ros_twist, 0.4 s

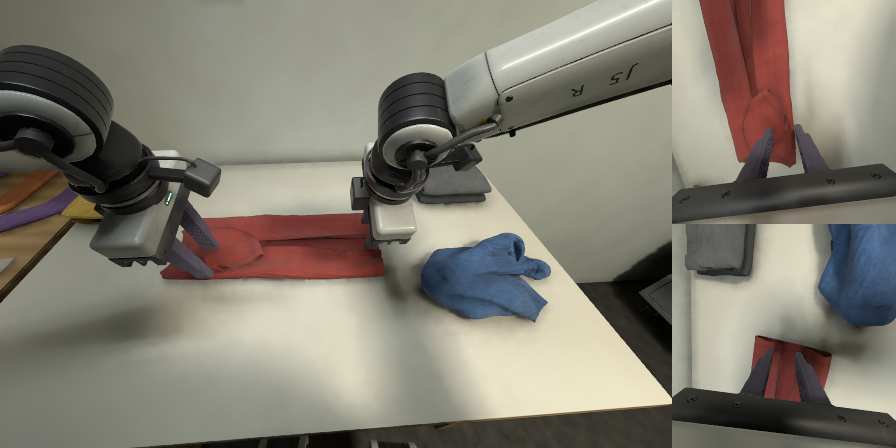R 459 -42 43, 37 4 -93, -92 -10 -37, 38. L 378 225 55, 21 2 -98, -97 -11 -21, 39. Base. Head 3 46. Camera 151 4 377, 70 4 -72, 5 -100 0

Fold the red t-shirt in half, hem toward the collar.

right_twist: {linear: {x: -0.033, y: -0.008, z: 0.047}, angular: {x: -0.03, y: 0.33, z: 0.00}}
right_gripper: {position: 0.041}
left_twist: {linear: {x: -0.021, y: 0.011, z: 0.037}, angular: {x: -0.03, y: 0.22, z: 0.00}}
left_gripper: {position: 0.039}
cmd_vel: {linear: {x: 0.000, y: 0.000}, angular: {z: 0.000}}
head: {pan: 0.00, tilt: 0.00}
